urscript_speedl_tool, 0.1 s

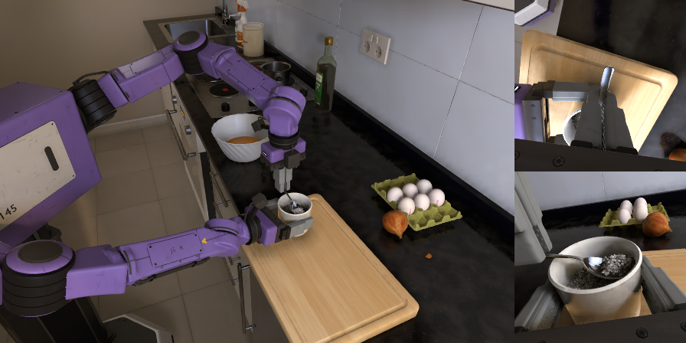R 81 597 646, 82 17 55, 56 0 -83, 81. L 51 545 690, 0 100 0, 87 0 50, 7. Camera 671, -1 59 81, 100 2 0

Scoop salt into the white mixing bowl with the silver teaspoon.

speedl(in_tool([0.000, 0.000, 0.000, 0.00, 0.00, 0.00]), a=5) # right
rq_move(60) # right
speedl(in_tool([0.020, -0.001, -0.016, 0.00, -0.56, 0.00]), a=5) # left
rq_move(244) # left
